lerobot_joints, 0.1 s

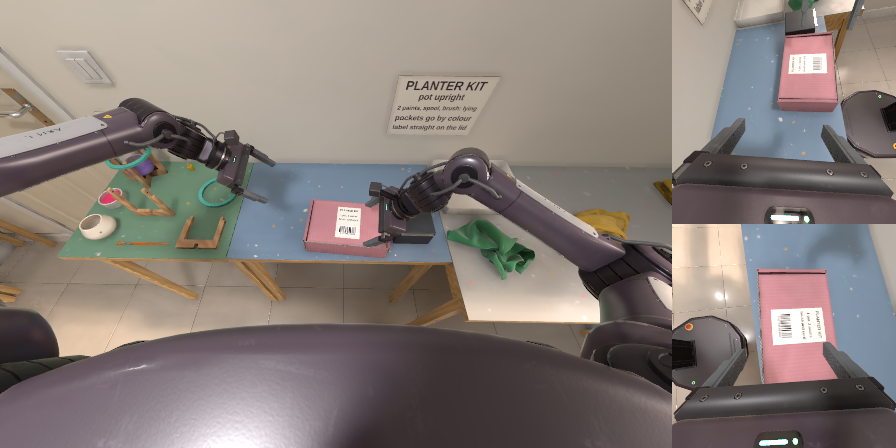R joints 47 50 -55 113 -70 -16 49, 457 -92 151, 19 45 -87, 98 -10 16, 110. L joints 98 57 -113 88 -42 35 33, 564 198 206, 11 -66 -75, -97 8 -21, 110. Torso joints 768. Base. Head 0 58. Camera 126 1 684, 52 0 -85, 0 -100 0
{"right_j1.pos": 46.8, "right_j2.pos": 50.5, "right_j3.pos": -55.0, "right_j4.pos": 113.0, "right_j5.pos": -69.6, "right_j6.pos": -15.6, "right_j7.pos": 49.2, "right_grip.pos": 100, "left_j1.pos": 97.8, "left_j2.pos": 56.7, "left_j3.pos": -112.7, "left_j4.pos": 87.6, "left_j5.pos": -42.2, "left_j6.pos": 34.6, "left_j7.pos": 33.1, "left_grip.pos": 100, "t1.pos": 768.1, "forward.pos": 0.0, "left.pos": 0.0, "turn_left.pos": 0.0, "pan.pos": 0.1, "tilt.pos": 58.1}

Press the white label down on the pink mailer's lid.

{"right_j1.pos": 42.8, "right_j2.pos": 62.0, "right_j3.pos": -50.9, "right_j4.pos": 121.1, "right_j5.pos": -64.6, "right_j6.pos": -13.6, "right_j7.pos": 45.5, "right_grip.pos": 100, "left_j1.pos": 97.7, "left_j2.pos": 56.6, "left_j3.pos": -112.8, "left_j4.pos": 87.5, "left_j5.pos": -42.2, "left_j6.pos": 34.6, "left_j7.pos": 33.0, "left_grip.pos": 100, "t1.pos": 768.1, "forward.pos": 0.0, "left.pos": 0.0, "turn_left.pos": 0.0, "pan.pos": 0.0, "tilt.pos": 58.1}
